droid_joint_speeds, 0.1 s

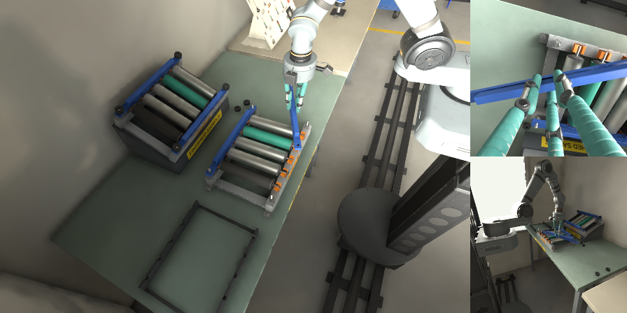R joints -7 -7 29 121 -10 35 -50, 524 93 139, 0 -1 -100, -82 57 0, 25. Torso joints 866. Base. Camera 334 792 799, 34 -49 -80, -88 -46 -10

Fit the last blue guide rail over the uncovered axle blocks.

[-0.52, 0.00, -0.01, -0.02, -0.03, 0.04, 1.14, 0.87, 0.000, 0.000, 0.000, 0.00]
